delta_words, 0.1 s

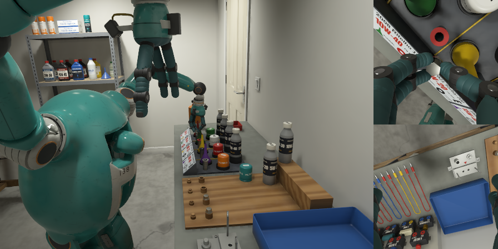R -54 80 431, 0 100 0, 22 0 98, 126, tips 0 -75 146, 12 74 147, -12 74 147. L 40 443 1350, -8 99 6, 75 10 -65, 7, tips 0 13 145, 12 -11 146, -12 -13 146. Base. Camera 572, -1 29 96, 100 4 0

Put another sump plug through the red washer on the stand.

R right 0 L right 14 down 17 away 17 tipaway 1 ccw 1 close 7t500492497i500505498m500507497 B500500500
